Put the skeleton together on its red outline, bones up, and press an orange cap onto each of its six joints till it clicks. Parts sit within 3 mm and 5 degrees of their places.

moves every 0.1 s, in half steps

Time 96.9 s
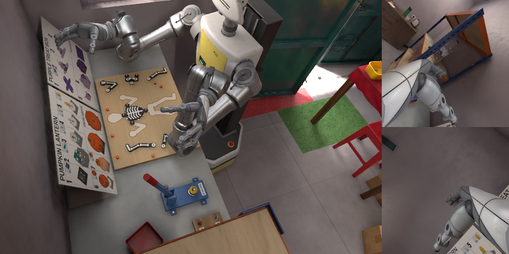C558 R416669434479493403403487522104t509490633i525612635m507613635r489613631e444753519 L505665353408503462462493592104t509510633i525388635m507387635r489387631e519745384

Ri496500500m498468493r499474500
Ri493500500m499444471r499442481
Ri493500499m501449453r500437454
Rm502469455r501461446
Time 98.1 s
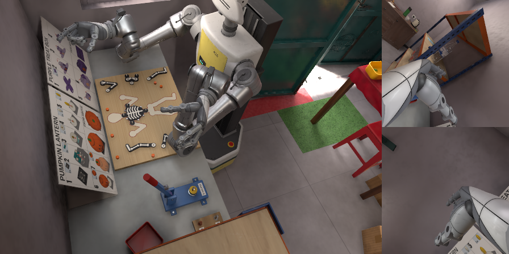C558 R416668434479493403403487522057t510500634i516601636m506547581r489544572e444752519 L505665353408503462462493592104t509510633i525388635m507387635r489387631e519745384

Rt502509497i500490496
Rt502509494i500490493
Rt502510491i500491491
Rt502510490i500491491
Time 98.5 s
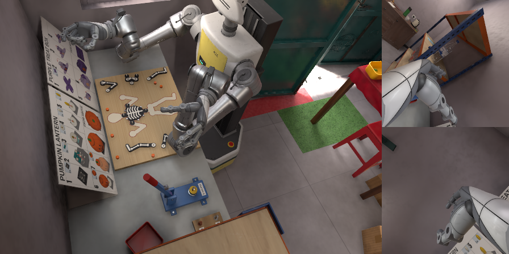C558 R416668434479493403403487522040t513512630i516589631m506547581r489544572e444752519 L505665353408503462462493592104t509510633i525388635m507387635r489387631e519745384

R504498502t502510494i500491495
R504496504t502509497i501490497
Rt501507499i500497499
Ri501496500
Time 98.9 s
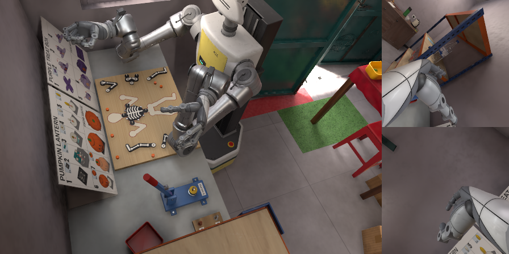C558 R417668435479493403403487522021t515524622i517577623m506547581r489544572e444752519 L505665353408503462462493592104t509510633i525388635m507387635r489387631e519745384

Rt500503500i500497500
Rt499495502i501495499m500500499r500500499
Rt500499500i500499500
R502492502t500501500i500499500 L502492502
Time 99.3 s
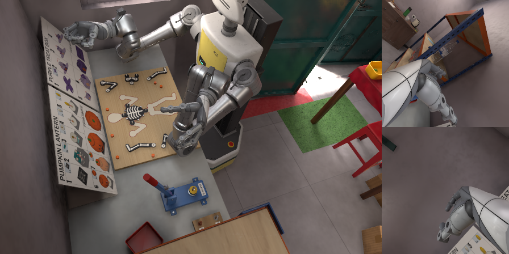C558 R417668435479493403403487522020t515523623i518574623m506547580r489544571e444752519 L505665353408503462462493592104t509510633i525388635m507387635r489387631e519745384

R502480502t501511497i501492498m501500498r500500499e500484500 L502480502e495488508
R502466502t500501500i500499500m500500501r500500501e502470502 L502466502e497474508
R504454502t500501500i500501500e502458500 L504454502e500462504
R504446502e498452498 L504446502e498452500
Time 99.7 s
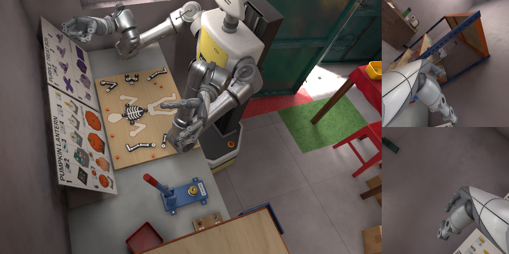C558 R416663435479493403403487522013t516529622i518571623m507546579r489544571e443746519 L504660353408503462462493592104t509510633i525388635m507387635r489387631e518738384

R502446500e498450496 L502446502e498452500
R502452502e500456500 L502454502e500460502
R502454502e500458500 L502454502e500462502
R502456502e500460500 L502454502e502464502
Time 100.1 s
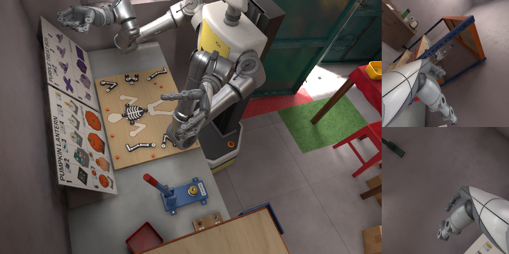C558 R417651434479493403403487522016t516528622i518573623m506547581r489544572e443736518 L505649353408503462462493592104t509510633i525388635m507387635r489387631e518727384

R502456502e502460500 L502454502e502464502
R502456502e502460502 L502456502e502466502
R504456502e500460502 L502458502e502466502
R502458502e500462500 L502458502e502466502
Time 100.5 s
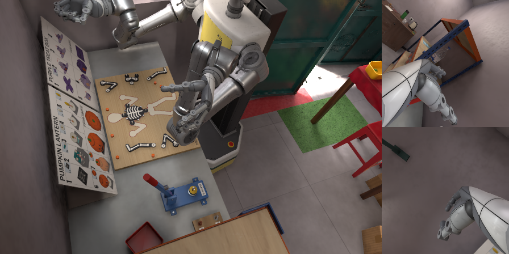C558 R417642434479493403403487522016t516528622i518573623m506547581r489544572e443727518 L504639353408503462462493592104t509510633i525388635m507387635r489387631e518718384

R502462502e502466502 L502462502e502470502
R502474502e506474505 L504474502e506482505
R502488502e504488504 L504488502
L502496502
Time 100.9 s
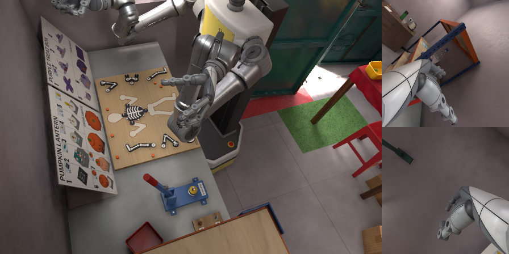C558 R417637435479493403403487522016t516528622i518573623m506547581r489544572e444721519 L505634353408503462462493592104t509510633i525388635m507387635r489387631e518713384

hold
R502496502
hold
hold
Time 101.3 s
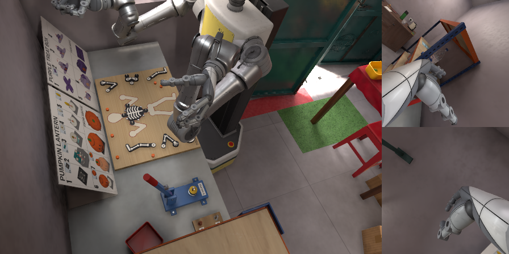C558 R417637434479493403403487522016t516528622i518573623m506547581r489544572e444721519 L504634353408503462462493592104t509510633i525388635m507387635r489387631e518713384

B498505500
B494515500
B489526500
B484536500
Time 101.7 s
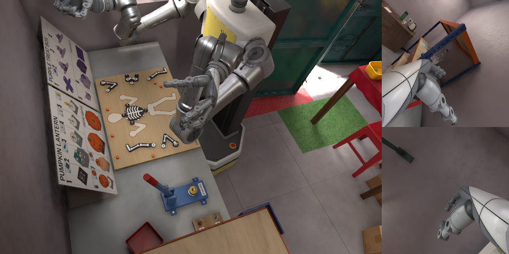C558 R420637432479492403403487522016t516528622i518573623m506547581r489544572e448721515 L508634350408503462461493592104t509510633i525388635m507387635r489387631e523713380

B481545501
B478552501
B476557501
B474560500
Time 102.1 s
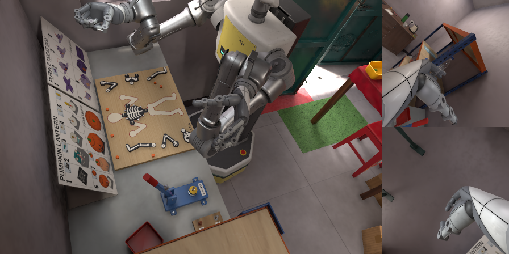C558 R440637417479493403403487522016t516528622i518573623m506547581r489544572e467721501 L528634336408503461461493592104t509510633i525388635m507387635r489387631e542713367

B474561501
B474561501
B476559501
B478553500
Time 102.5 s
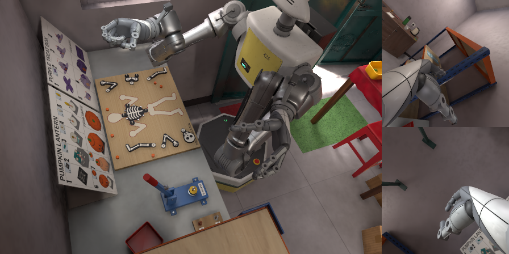C558 R461637402479493403403487522016t516528622i518573623m506547581r489544572e490721484 L549634321408503461461493592104t509510633i525388635m507387635r489387631e565713350

B480547501
B483539501
B488529500
B492519500
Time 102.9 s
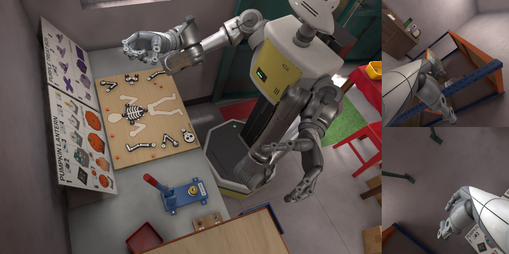C558 R478636389479493402403487522016t516528622i518573623m506547581r489544572e505721473 L566634308408503461461492592104t509510633i525388635m507387635r489387631e580713339

B496509500
hold
hold
hold
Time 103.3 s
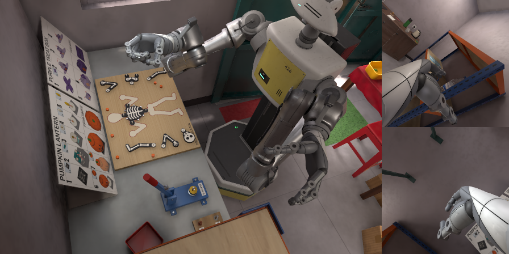C558 R480637387479493403403487522016t516528622i518573623m506547581r489544572e507721472 L568634306408503461461493592104t509510633i525388635m507387635r489387631e582713338

hold
hold
hold
hold
